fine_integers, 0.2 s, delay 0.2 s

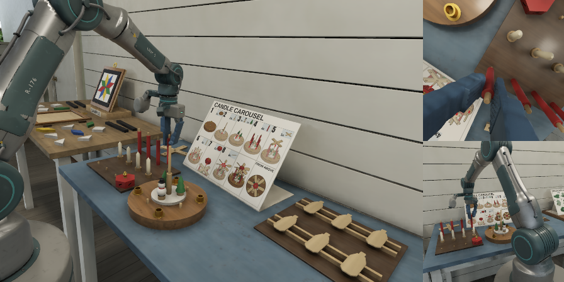R 602 -8 127, 1 0 -100, 1 100 0, 14. Base. Camera -133 -573 442, 84 44 -31, 48 -87 7
60187,-825,12659,113,31325,16,1415,0,0,0

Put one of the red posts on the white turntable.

53874,-9657,15569,1184,31359,6,0,13,22,2
